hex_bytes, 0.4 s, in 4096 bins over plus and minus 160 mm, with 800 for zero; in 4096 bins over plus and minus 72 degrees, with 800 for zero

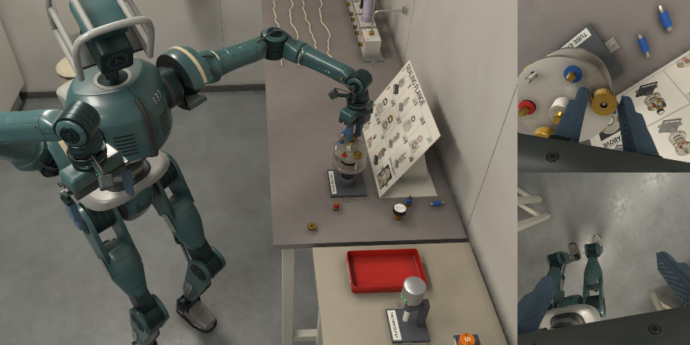R -330 794 749, 0 100 0, -69 0 -73, 110. L 275 1159 1386, 1 100 0, 74 0 67, 33. Base. Camera 1337, -2 69 73, 100 3 0

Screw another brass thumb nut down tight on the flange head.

8008008008008008000008008008007FF8017F8FF1800800800
